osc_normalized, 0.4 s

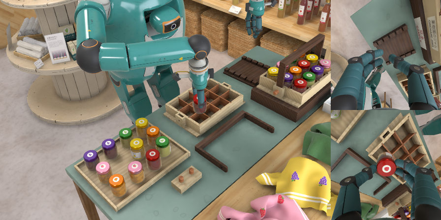R 455 -136 940, -15 16 -98, -76 61 22, 38, tips 0 -28 145, 12 27 146, -12 28 146. L 341 296 962, -1 0 -100, 87 -50 -1, 12, tips 0 15 146, 12 -14 147, -12 -14 146. Base. Camera 1131 -806 1711, -60 46 -65, 66 74 -8

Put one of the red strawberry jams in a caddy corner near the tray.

[0.002, -0.021, -0.005, 0.000, 0.000, 0.000, 0.63, 0.000, 0.000, 0.000, 0.000, 0.000, 0.000, 0.000, 0.000, 0.000, 0.000, 0.000, 0.000, 0.000, 0.000, 0.000, 0.82, 0.000, 0.000, 0.000, 0.000, 0.000, 0.000, 0.000, 0.000, 0.000, 0.000, 0.000, 0.000]
